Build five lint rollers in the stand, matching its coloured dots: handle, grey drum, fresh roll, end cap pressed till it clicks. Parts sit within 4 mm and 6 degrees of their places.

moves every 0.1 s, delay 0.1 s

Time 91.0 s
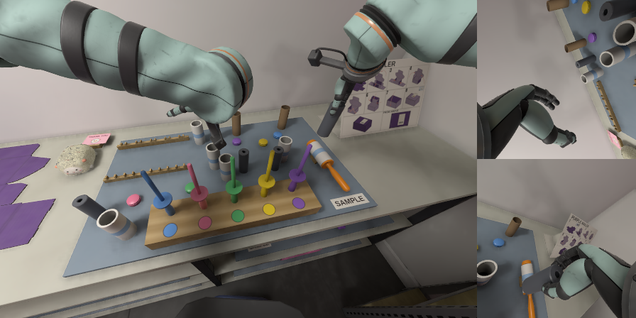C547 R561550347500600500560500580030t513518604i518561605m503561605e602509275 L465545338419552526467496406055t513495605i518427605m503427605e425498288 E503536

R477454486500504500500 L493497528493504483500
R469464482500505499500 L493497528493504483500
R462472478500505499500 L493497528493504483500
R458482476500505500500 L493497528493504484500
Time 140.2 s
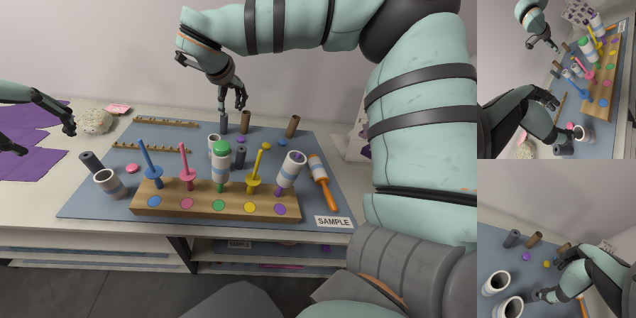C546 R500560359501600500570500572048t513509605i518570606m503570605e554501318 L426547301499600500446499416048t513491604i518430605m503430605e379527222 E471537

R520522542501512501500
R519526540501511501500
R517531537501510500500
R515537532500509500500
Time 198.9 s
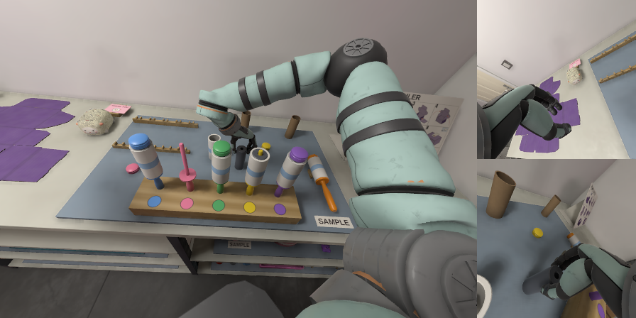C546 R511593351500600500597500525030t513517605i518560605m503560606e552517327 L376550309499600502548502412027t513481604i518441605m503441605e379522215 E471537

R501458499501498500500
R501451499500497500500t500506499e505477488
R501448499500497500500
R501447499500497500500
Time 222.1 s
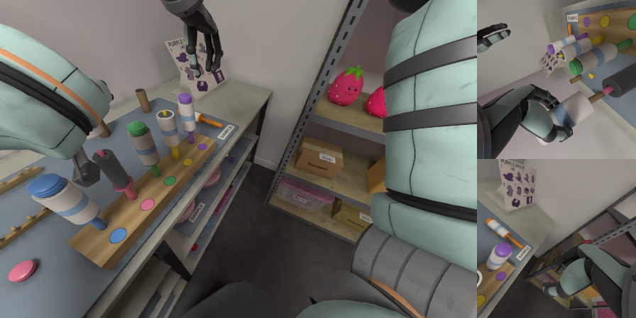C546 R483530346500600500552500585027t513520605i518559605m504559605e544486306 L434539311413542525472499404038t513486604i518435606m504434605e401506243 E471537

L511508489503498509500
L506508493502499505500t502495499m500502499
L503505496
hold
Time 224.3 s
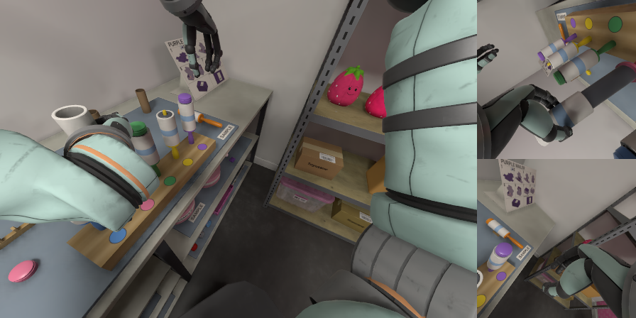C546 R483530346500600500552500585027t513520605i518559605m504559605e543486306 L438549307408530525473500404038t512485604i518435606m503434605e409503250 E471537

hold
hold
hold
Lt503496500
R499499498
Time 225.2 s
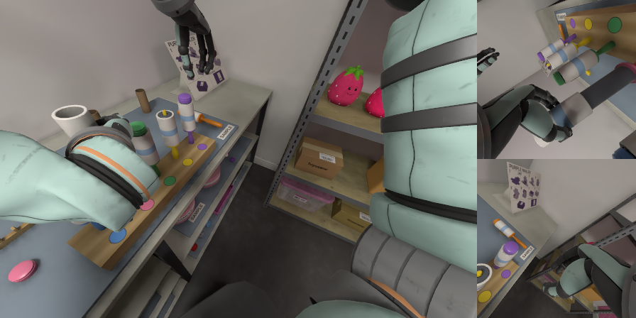C546 R479530342500600500547500588027t513520605i518559605m504559605e542486305 L438549307408530525473500404038t512486605i518435606m503434605e409504250 E471537

R462497468500484500500
R460497466500483500500 Lt504495499
R460497465501483500500
R460497465501482500500e474504494
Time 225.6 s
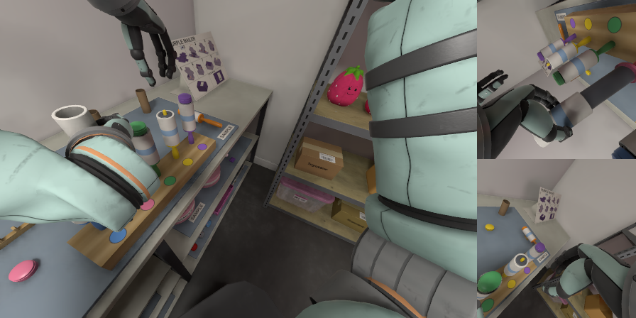C546 R462529328501600501524499597027t513519605i518559605m504559605e533485302 L438549307408530525473500404038t512486604i518435606m503434605e409504250 E471537

R461498466500482500500
R461499467500483501500
R464500469500484501500
R468503472500486501500
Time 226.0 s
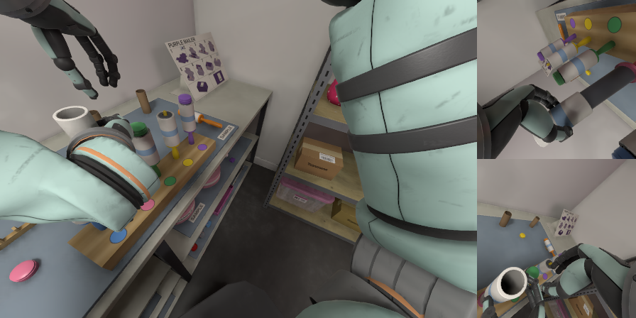C546 R444530314501600502498498600027t513519605i518559605m504559605e521487298 L438550307408530525473500404038t513485604i518435606m503434605e409504250 E471537

R479507481500490501500
R491510491500495501500
R498506497
hold
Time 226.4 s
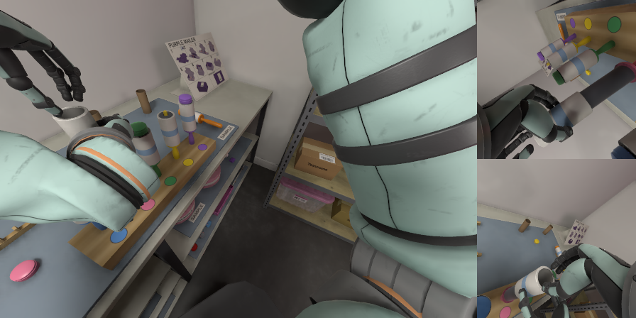C546 R436533307500600502485498599027t513519605i518559605m504559605e515489295 L438550307408531525473500404038t513485604i518435606m503434605e409504250 E471537

hold
hold
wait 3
R501499500
hold
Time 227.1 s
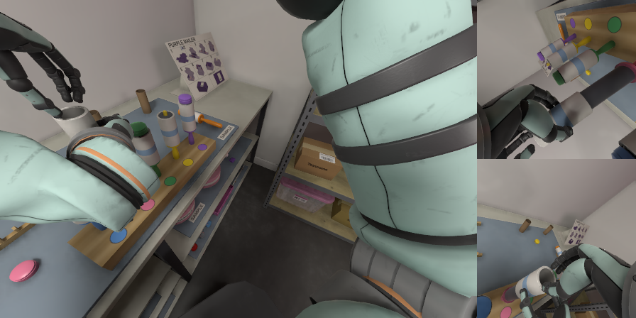C546 R436533307500600502485498599027t513519605i518559605m504559605e514489296 L438550307408531525473500404038t513485604i518435606m503434605e409504250 E471537

R501499500 Lt501495500
hold
hold
R501499499501500500500 Lt501497500
R500500499 L500498499t501499500i500501500m500501500
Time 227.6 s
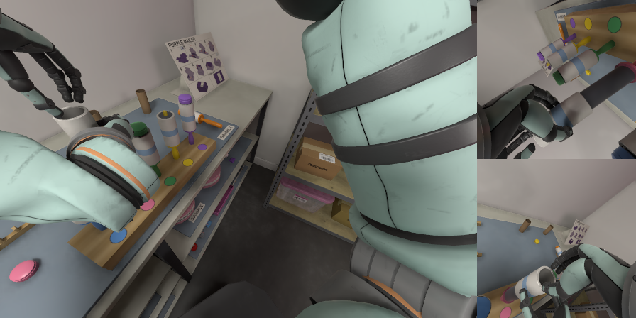C546 R436534307500600502485498599027t513519605i518559605m504559605e514489296 L438550307408531525473500404038t513485605i518435606m503434605e409504250 E471537

R500501499 Lt500501500i500499500m500499500
R501502500 Lt500501500i500498500m500498500
R501502500 L501499499t500502500i500498500m500497500
R501502499 Lt500502500i500497500m500497500
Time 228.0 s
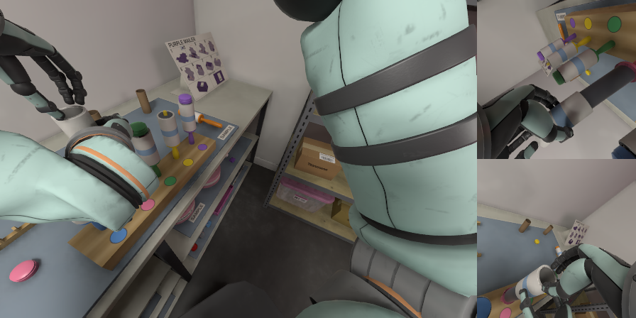C546 R436535307500600503485497599027t513519605i518559605m504559605e514490296 L438550307408531525473500404041t513487605i518433606m503433605e409504250 E471537

R501502499 L503499498t500506500i500494500m500494500
R502503499 L506499497t500507500i500494500
R502504500m500500501 L513498496m500497500
R501504500 L520498495
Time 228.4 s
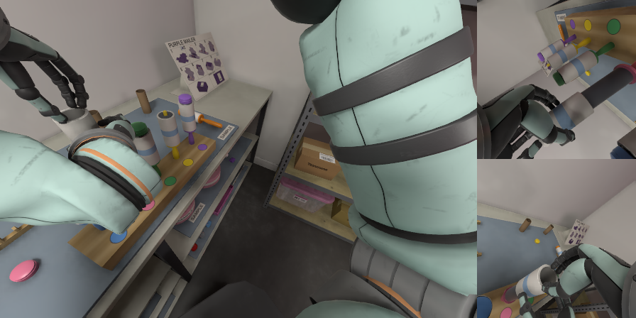C546 R436536307500600503485497599027t513520605i518559605m504559605e514490296 L439550306408531525474500404053t513493605i518427606m503427605e410503251 E471537

R502505500 L525499493
R502505500 L525499492
R501502499500499500500 L516498495
R500500499
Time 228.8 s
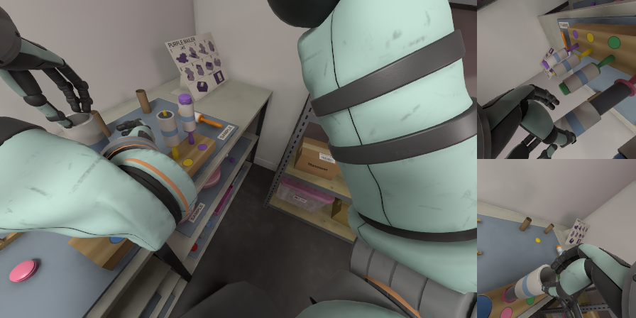C546 R437538307500600503485497599027t513520605i518559605m504559605e514491297 L449550304408530525473500404055t513495605i518426606m503427605e421498253 E471537

hold
Rt500500499
hold
Rm500500499
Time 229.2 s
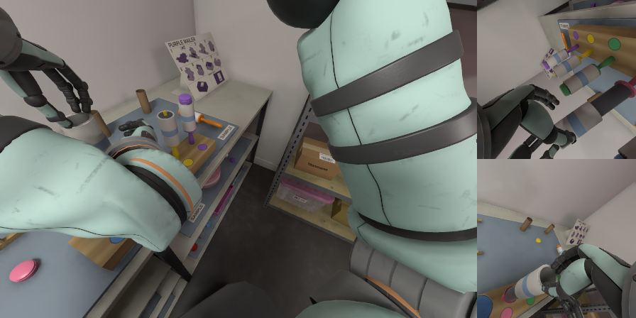C546 R436538307500600503484497599027t513520604i518559605m504559605e514491297 L449550304408531525473500404055t513495605i518426606m503427605e422497253 E471537

hold
R501499499t500500501 L502498499
hold
hold
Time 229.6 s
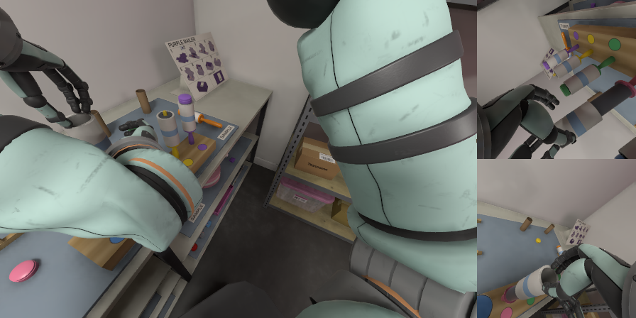C546 R436539307500600503484497599027t513519604i518559605m504559605e514491297 L450549304408531525473500404055t513495605i518426606m503427605e422497253 E471537

Rm500500501
hold
L500499497
L500499493
R501502499 L500498487
R501509499 L500498481
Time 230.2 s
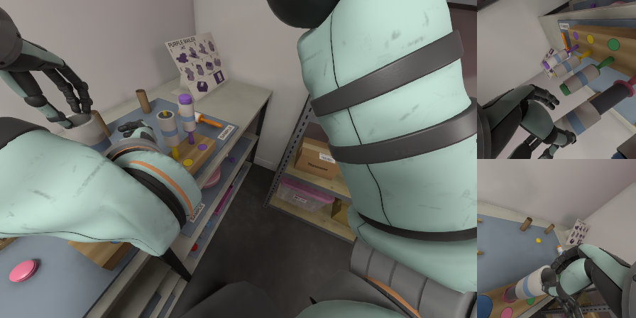C546 R436539307500600503484497599027t513520605i518559605m504559605e514491297 L449550302408531525473500404055t513495605i518426606m503427605e423496253 E471537

R501516499 L500499481
R501522499t500500499 L500499485
R500526500 L500499491
R500526500
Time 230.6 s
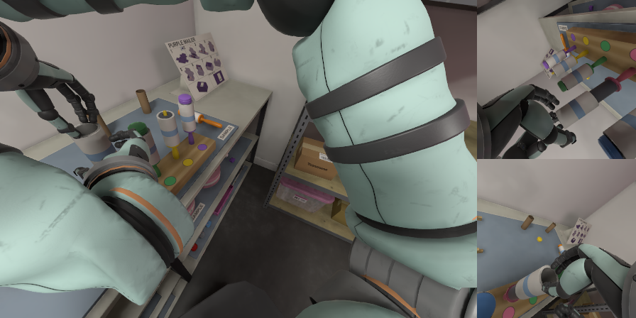C546 R436545307500600503484497599027t513520605i518559605m504559605e513493300 L449550295408531526473500404055t513495605i518426606m503427605e424492250 E471537

R501526500 L500499499
R501524499
R501520499
R501514499t500500501e497511507
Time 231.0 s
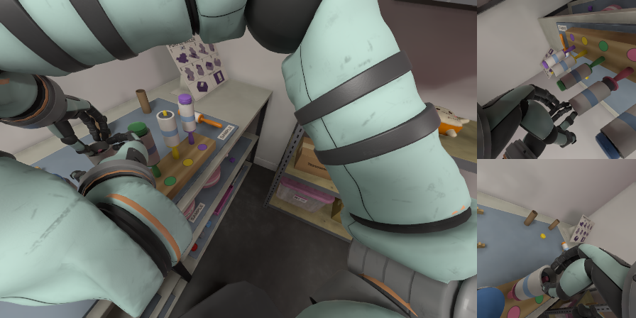C546 R436556308500600503484497599027t513519604i518559605m504559605e511498302 L449550294408531525473500404055t513495605i518426606m503427605e425491249 E471537

R501509499m500501500
hold
hold
hold
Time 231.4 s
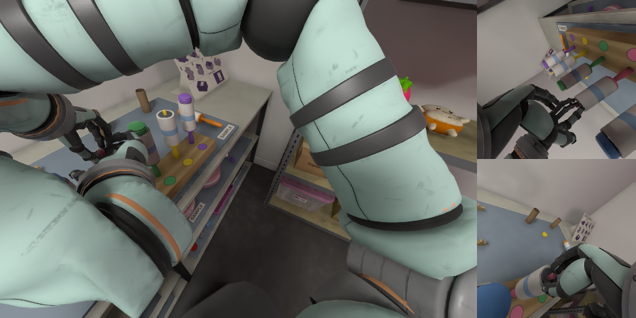C546 R437559307500600503484497599027t512520605i518559605m504559605e511500304 L449549294408531525473500404055t513495605i518426606m503427605e425491249 E471537

R501492499
R501482500
R501474500501500500500
R502471500
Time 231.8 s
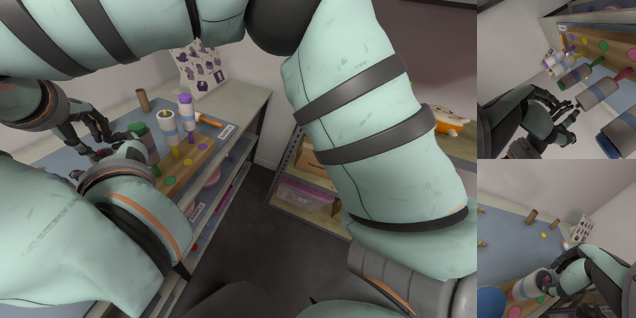C546 R437554307500600503484497599027t512519605i518559605m504560605e512498303 L449549294408531525473500404055t513495605i518426606m503427605e425491248 E471537

R505476508500502500500
R508484519500505500500 L501498499t500497500i500501500m500503500
R512490532500508500500 L498493500499499498500i500504500
R515495542500511500500 L494488500499499495500t500497500
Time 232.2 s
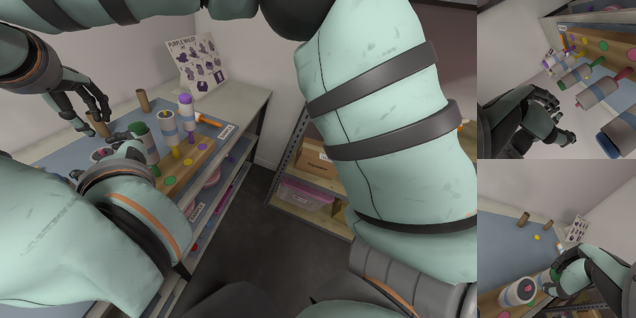C546 R439546314500600503489497599027t512519605i518559605m504560605e515494301 L449549294408531525474500404053t513494605i518427606m503428605e425491249 E471537

R516497543500511500500 L485487498498500490500t500496500i500501500
R515498540501510500500 L475487496497499486500t501487499i500506500m500505500
R510499530501508500500 L467488495497499484500t500498500i500502500m500501500e443527473
R507498518501506500500 L463490495497499483500t500503500i500500499
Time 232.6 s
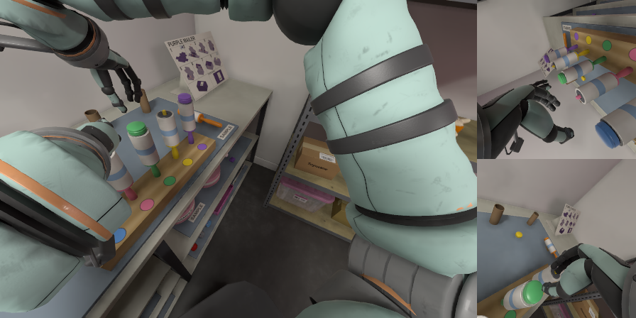C546 R445545332500600503506497600027t512519605i518559605m504560605e519495305 L441544293415547522475500403041t513486604i518432606m503432605e410494241 E471537

R504498508m500499500 L462492495496498483500i500498500m500498500
L463493496496498483500i500498500
L463493496497499483500
L463494495497499483500
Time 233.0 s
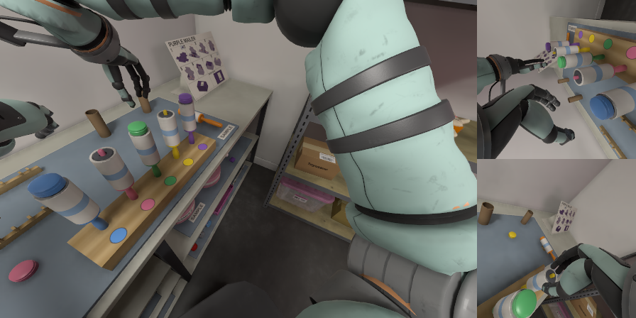C546 R447545336501600503509497600027t512519605i518559605m504559605e520496307 L424542292431570517477501403047t513491605i518430605m503431605e389506225 E471537

R501499499 L464494494496498483500
L466494492496498483500
L469493489496499483500
L472493486496499483500
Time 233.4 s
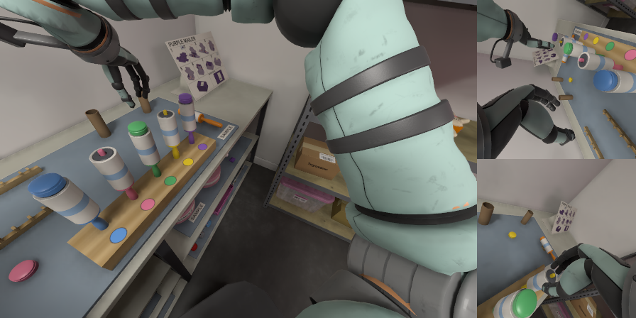C546 R447545336501600503509497600027t512519605i518559605m504559605e520496307 L409540288452587511480502402048t513491605i518430605m503431605e380515206 E471537

L477493482496498483500
L481493480497498484500
L487495483497499488500
L493496486498499492500
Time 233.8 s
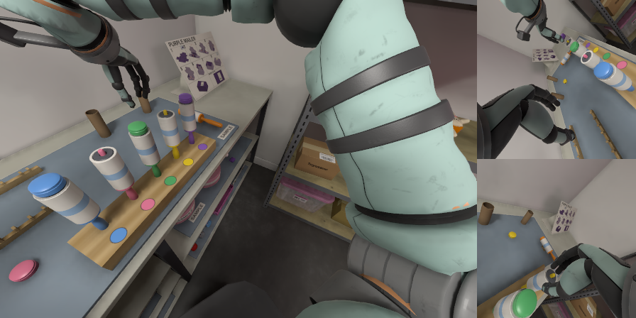C546 R447545336501600503509496600027t512519605i518559605m504559605e520496307 L399538280475597506482502402048t513491605i518430605m503431605e379518192 E471537

L496497486498499493500
L496500485498500493500
L495508482498499491500
L494519478497499490500
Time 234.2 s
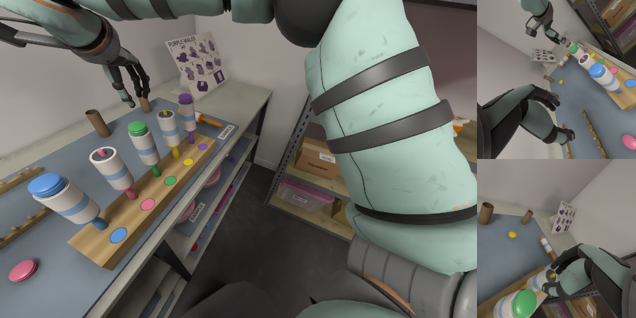C546 R447545336501600503509497600027t512519605i518559605m504559605e520496307 L397539274487599503483501402048t513491605i518430605m503430605e380519184 E471537

L495533481497499491500
L497543486498500493500
L499549492499500496500
L500550497
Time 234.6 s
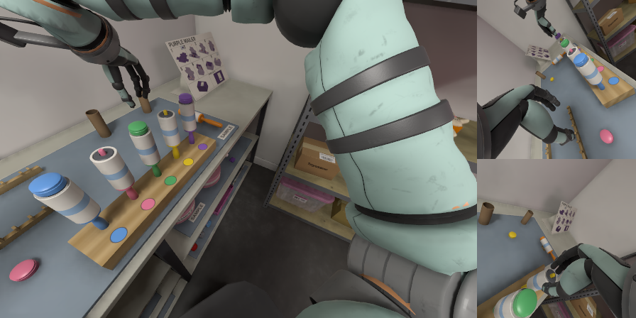C546 R447545336501600503509496600027t512519605i518559605m504559605e520496307 L394556267499600500484500401048t513491605i518430605m503430605e383521173 E471537

L501551499
L501551499
L502550499
L501549499
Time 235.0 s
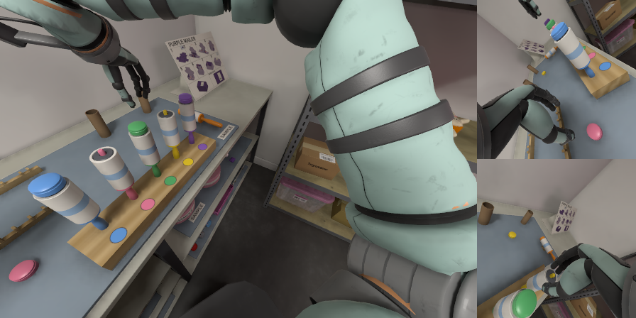C546 R447545336501600503509497600027t512519605i518559605m504559605e520496307 L394579266500600500484500401048t513491605i518430605m503430605e383523171 E471537

L501547499
L501543499
L502532500
L502519500
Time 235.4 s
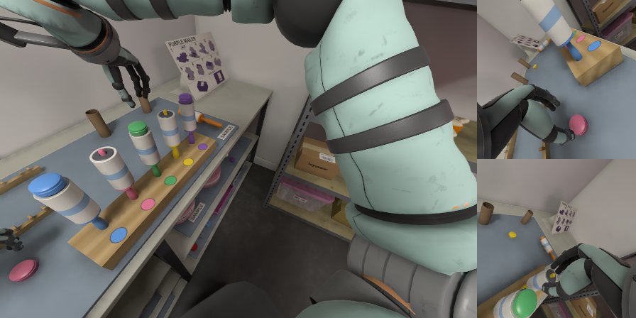C546 R447545336501600503509497600027t512519605i518559605m504559605e520496307 L394600266500600500484500401048t513491605i518430605m503430605e380528175 E471537

L502508499
L502501499500500500500
hold
hold
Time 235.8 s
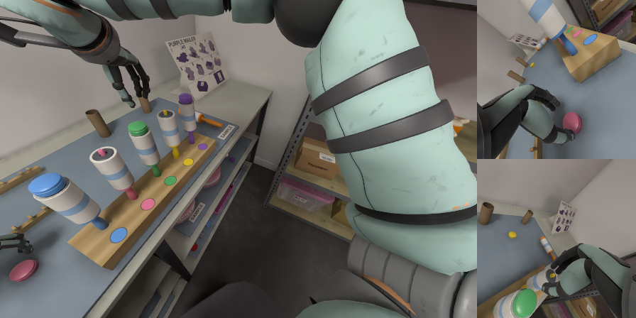C546 R447545336501600503509496600027t512519605i518559605m504559605e520496307 L394604266500600500484500401048t513491605i518430605m503430605e379530177 E471537

hold
L501498500
hold
L501498500
hold
L501498500
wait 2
L501502500
L501507499
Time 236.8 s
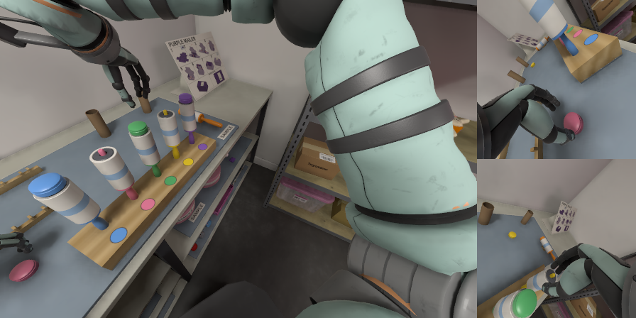C546 R447545336501600503509497600027t512519605i518559605m504559605e520496307 L394604266500600500484500401048t513491605i518430605m503430605e379530177 E471537

L501511499
L501513500
L501512500e497504508
L501509499t500497500i500502500m500503500
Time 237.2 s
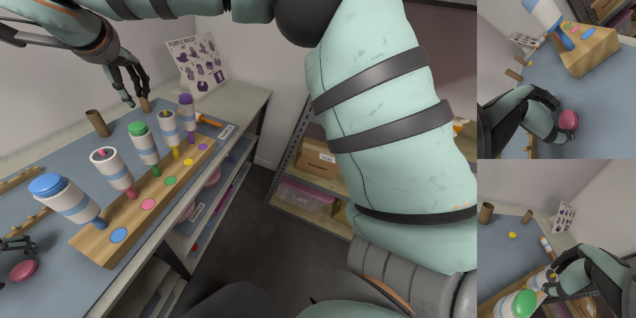C546 R447545336501600503509497600027t512519605i518559605m504559605e520496307 L394609266500600500484500401048t513491605i518430605m503430605e378532179 E471537

L502504500t500491500i500508500m500508500
Lt500488500i500512500m500511500
L502499499t500496500i500502500m500501500
Lt500501500i500501500m500501500
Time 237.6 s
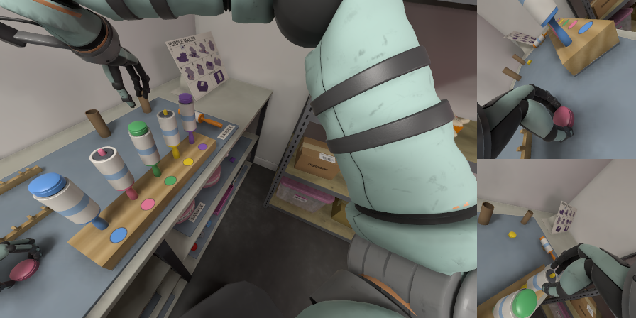C546 R447545336501600503509497600027t512519605i518559605m504559605e520496307 L394612266500600500484500401035t513484605i518437606m503437605e377533180 E471537

Lt500497499i500504499m500501499
Lt500494499i500506499m500503499
hold
Lm500502500
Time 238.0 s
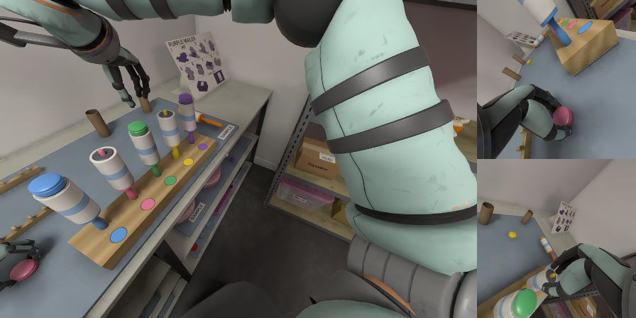C546 R447545336501600503509497600027t512519605i518559605m504559605e520496307 L394612266500600500484500401033t513484604i518438605m503438605e377533180 E471537

hold
hold
hold
R504498507500502500500 L502492499
R508497517500504500500 L502482499
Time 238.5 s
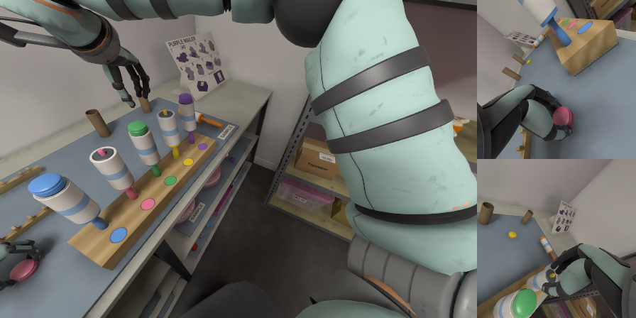C546 R447545336501600503509497600027t512519605i518559605m504559605e520496307 L394612266500600500484500401033t513484604i518438605m503439605e377533180 E471537

R513496530500507500500 L501470500
R516495540500510500500 L501459500
R518495544500512500500 L502452500
R518495543501512500500 L502449500
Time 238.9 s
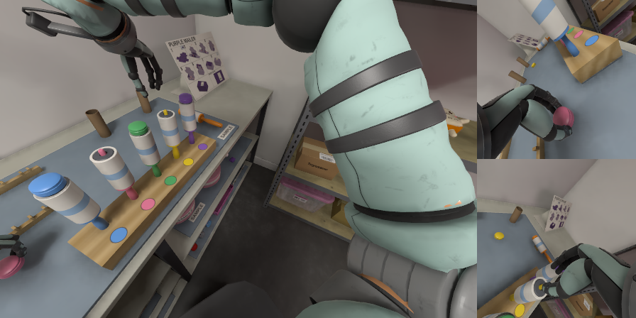C546 R451544349501600503520497598027t512519605i518559605m504559605e520498309 L394600266500600500484500401033t512484604i518438605m503439605e379528176 E471537

R514496533501509500500 L501448499
R509497521501505500500 L501448499
R505498510 L501447499
R503498502501501501500 L502447500
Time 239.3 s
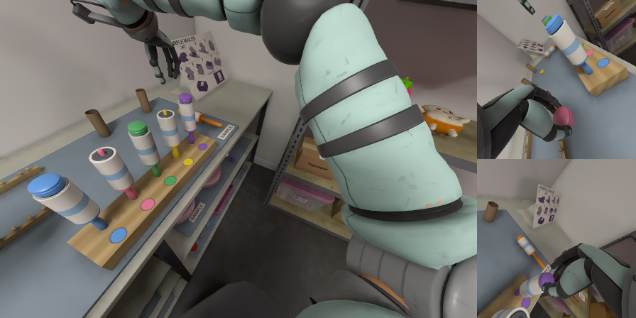C546 R456543363502600502533497594027t512519605i518559605m504559605e518502310 L394577266499600500484500401033t512484604i518438605m503439605e383523171 E471537

R502498499 L503448502
R501498499500500500500 L506449504
R501499500 L512452510
L518457516
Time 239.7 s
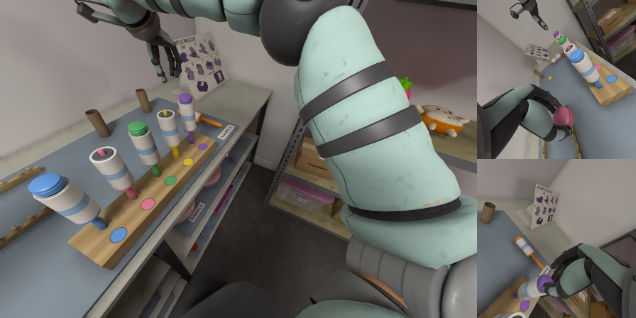C546 R457542364502600503534497594027t512519605i518559605m504559605e518502311 L395555267500600500484500401033t512484604i518438605m503439605e383521172 E471537

L526466524e491493538
L533475529
L537486532t502495499
L538495534
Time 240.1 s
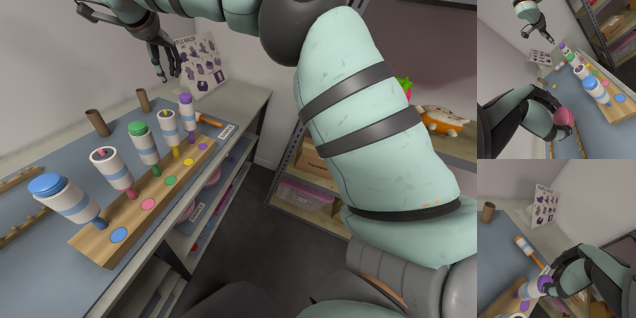C546 R457542364502600503534497594027t512519605i518559605m504559605e518502310 L406539277500600499484499401033t512484604i518438605m503439605e380518188 E471537

L539500534
L538503534
L538506534
L538509533
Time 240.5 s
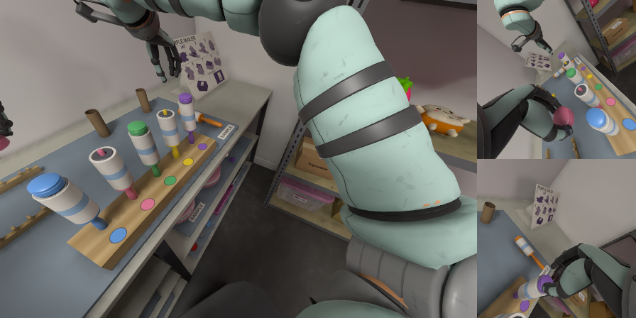C546 R457542364502600503534497594027t512519605i518559605m504559605e518502310 L422539292500600499484499401033t514484604i518438605m503439605e380515209 E471537

L534514530
L528517525
L518518514t499495500
L508515505
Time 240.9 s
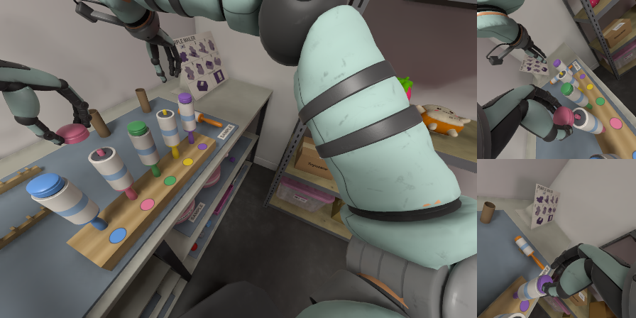C546 R457542364502600503534497594027t512519605i518559605m504559605e517502310 L436545305499600499484499401033t514484604i518438605m503439605e385515227 E471537

L502508500
hold
hold
L501499500
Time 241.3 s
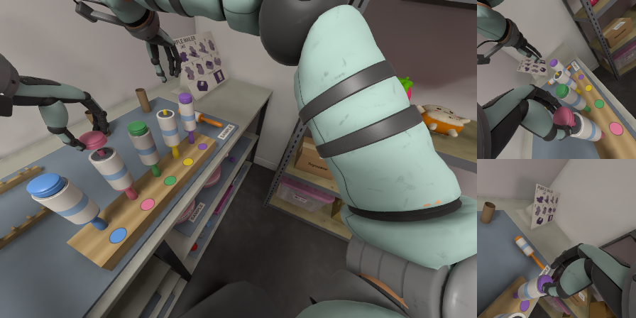C546 R457542364502600503534497594027t512519605i518559605m504559605e518502310 L438550307500600500484500401033t513484605i518438605m503439605e385517229 E471537

hold
hold
hold
hold
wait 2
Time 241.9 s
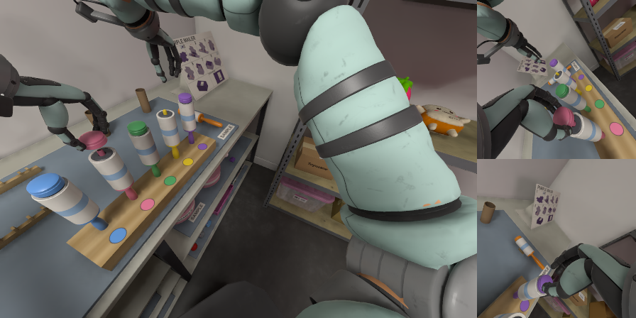C546 R457542364502600503534497594027t512519605i518559605m504559605e518502310 L438550307500600500484500401033t513484605i518438605m503439605e385517229 E471537

R502498498
hold
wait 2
L500505499499500500500
L499511499498500500500
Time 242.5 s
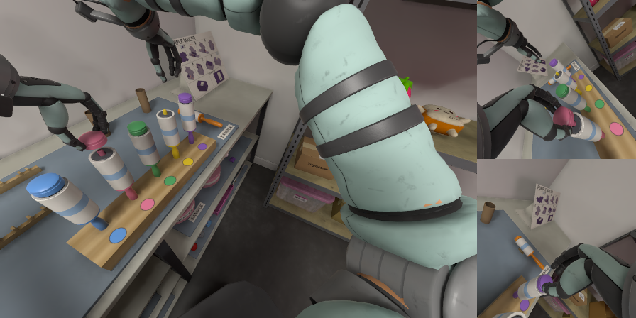C546 R457542364502600503534497594027t512519605i518559605m504559605e518502310 L438550307500600500484500401033t513484605i518438605m503439605e385517229 E471537

L500511499
L501509499
L501507499
L501505499
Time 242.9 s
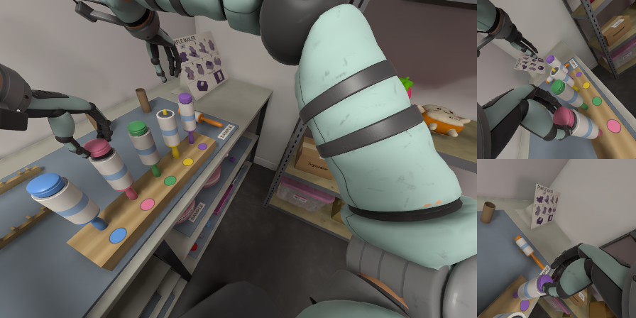C546 R457542364502600503534497594027t512519605i518559605m504559605e518502310 L437555307500600498484498401033t513484605i518438605m503439605e385519230 E471537

hold
hold
hold
L501500499t502485496i499509498m500505498
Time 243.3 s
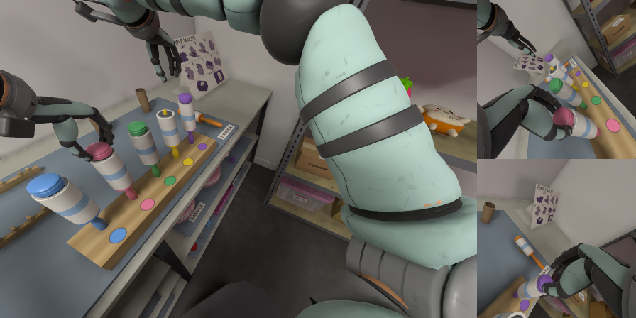C546 R457542364502600503534497594027t512519605i518559605m504559605e518502310 L437557307500600498484498401032t513484605i518439605m503439605e384520230 E471537

L501501499t503472491i499517495m501509497
L501504499t505462483i499525491m501513495
L501507499t504462482i499526490m501514495
L501509499t504462483i499527490m500515495
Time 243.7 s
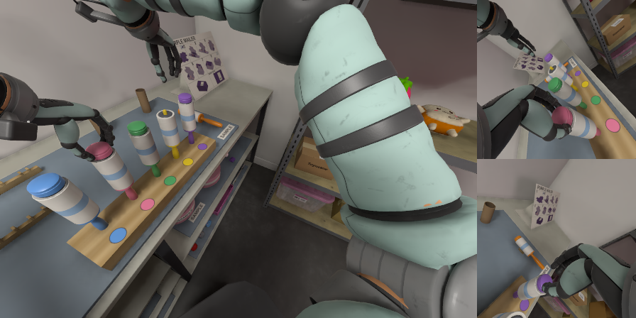C546 R457542364502600503534497594027t512519605i518559605m504559605e518502310 L437558307500600498484498401029t513481604i517440605m503439604e384521230 E471537

L500511500500500500500t504464484i500526491
L500510500t504465485i502525492m501513497
Lt503468487i502522493m502511497
L499505500t501472490i499519494m502510497
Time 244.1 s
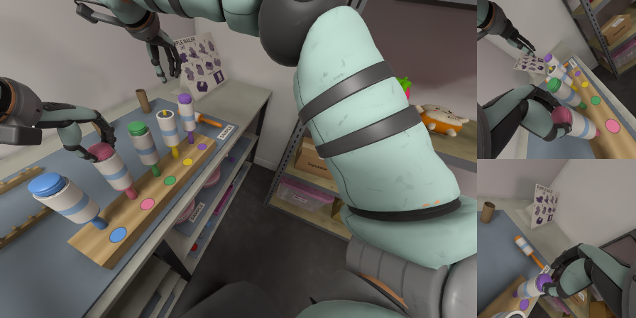C546 R456542364502600503534497594027t512519605i518559605m504559605e517502311 L437558308500600499484499401028t514481604i518440605m503440604e383522231 E471537

L499500500t501476492i499517495m501509498
L500495500t501477493i499516496m501508498
R501498499 L501491499t501478494i500515497
L502491498t501479494m500507498
